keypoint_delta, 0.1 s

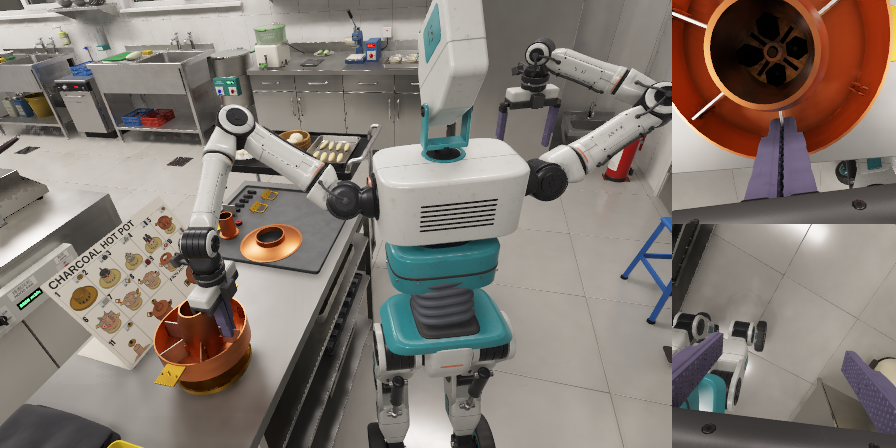R 513 530 1118, 0 100 0, 100 0 6, 128. L -315 727 640, 0 100 0, 25 0 97, 2. Base. Camera 859, -5 57 82, 100 8 0

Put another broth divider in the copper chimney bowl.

R500500500 L500506500499499496501499504
